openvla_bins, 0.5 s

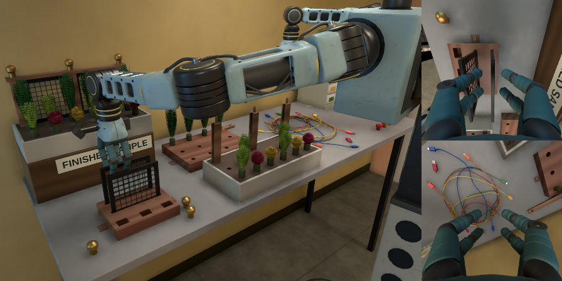R 308 -268 1311, 0 91 41, -99 5 -11, 32, tips 19 -24 131, 19 24 131, -19 24 131, -19 -24 131. L -250 65 860, 0 91 42, -59 -34 74, 30, tips 19 24 131, 19 -23 131, -19 -23 131, -19 22 131. Base. Camera 552, 0 -91 -41

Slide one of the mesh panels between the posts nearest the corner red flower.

128 128 128 128 128 128 73 128 128 128 128 128 128 128 128 128 128 128 128 126 128 128 128 126 127 47 128 124 128 128 132 128 128 132 128 128 125 128 128 128 128
